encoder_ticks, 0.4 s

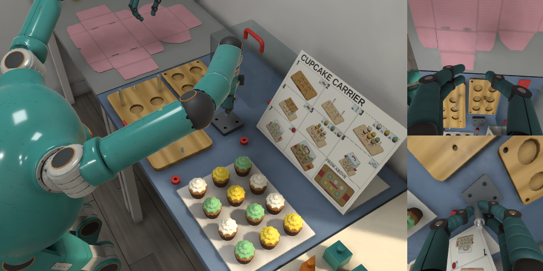R joints 133 46 -100 68 116 -83 -12, 615 -106 98, 0 1 -100, 54 84 1, 2, tips 0 -10 145, 12 12 146, -12 6 145. L joints 133 79 -92 66 -72 102 16, 576 400 201, -1 0 -100, 100 0 -1, 37, tips 0 28 146, 12 -26 147, -12 -26 147. Torso joints 381. Base. Camera 27 -941 1044, 35 59 -73, 86 -52 -1
3563,2574,907,2818,3364,1105,1912,2,0,-10,145,12,12,146,-12,6,145,3564,2944,1001,2803,1228,3211,2234,37,0,28,146,12,-26,147,-12,-26,147,381,0,0,2048

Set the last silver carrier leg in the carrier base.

3616,2661,892,3131,3349,1184,2112,0,0,-4,142,12,5,143,-12,3,144,3564,2943,1001,2802,1228,3210,2234,37,0,28,146,12,-26,147,-12,-26,147,381,0,0,2048
